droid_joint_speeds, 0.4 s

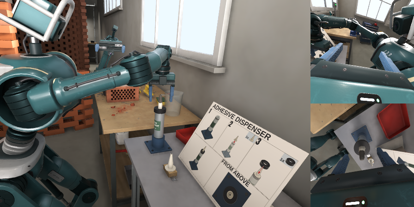R joints 107 5 -94 66 -74 94 162, 512 15 254, 1 1 -100, 98 -19 1, 83. L joints 45 48 5 121 -41 79 -20, 298 170 455, -11 -99 -11, -99 11 2, 110. Torso joints 331. Base. Camera 235 -826 543, 27 90 -33, 96 -27 5

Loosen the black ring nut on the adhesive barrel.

[-0.16, 0.02, -0.10, 0.09, -0.08, -0.17, 0.23, 0.36, 0.00, 0.00, 0.00, 0.00, 0.00, 0.00, 0.00, 0.00, 0.000, 0.000, 0.000, 0.000]
